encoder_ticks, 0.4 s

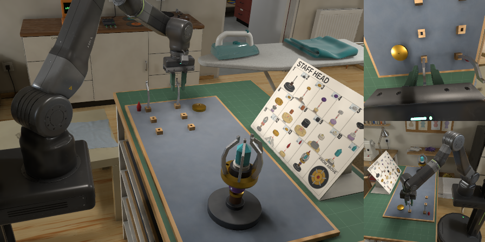R joints -38 44 76 0 60 128, 536 290 965, 0 0 -100, -100 -1 0, 30. Torso joints 490. Base. Camera 146 -908 1539, 28 82 -50, 95 -30 4
1614,2552,2908,2046,2731,3502,30,490,0,0,2048

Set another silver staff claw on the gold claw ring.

1615,2554,2906,2046,2733,3501,0,490,0,0,2048
